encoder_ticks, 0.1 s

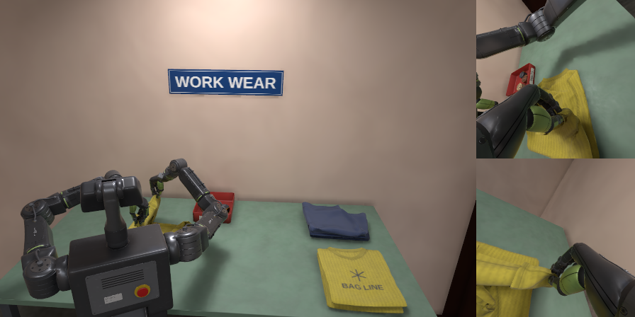R joints 72 38 -40 79 76 -79 -8, 610 -201 184, 8 14 -99, 77 62 15, 0, tips 15 36 124, 21 50 125, 6 49 125, -13 47 122, -28 49 109. L joints 99 11 -79 90 101 -75 -13, 414 -90 177, 7 15 -99, 4 99 15, 0, tips 15 -41 125, 22 -57 125, 4 -55 125, -13 -51 121, -28 -53 110. Torso joints 332. Base. Camera -946 -7 994, 86 -35 -37, -37 -93 0
2870,2479,1596,2952,2912,1147,1955,0,15,36,124,21,50,125,6,49,125,-13,47,122,-28,49,109,3169,2173,1154,3076,3194,1199,1902,0,15,-41,125,22,-57,125,4,-55,125,-13,-51,121,-28,-53,110,332,0,0,2048

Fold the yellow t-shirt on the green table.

2869,2481,1597,2953,2913,1147,1954,0,19,67,110,19,32,117,5,40,120,-13,48,122,-28,50,109,3170,2171,1154,3076,3194,1199,1903,0,19,-72,109,20,-42,119,5,-47,121,-13,-51,121,-28,-53,110,332,0,0,2048
